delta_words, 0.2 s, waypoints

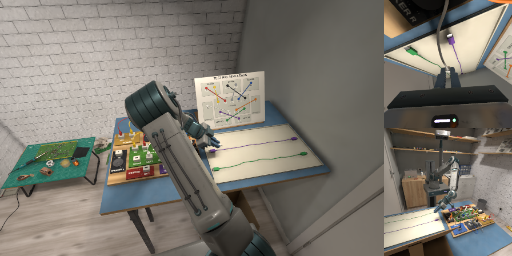R 121 656 595, 71 70 9, 2 -15 99, 11. Base. Head -16 43. Camera 1550, 0 68 73, 100 0 0

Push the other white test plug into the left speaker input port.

R left 39 up 21 near 4 tipaway 4 cw 6 tipleft 7 close 11 B500500500
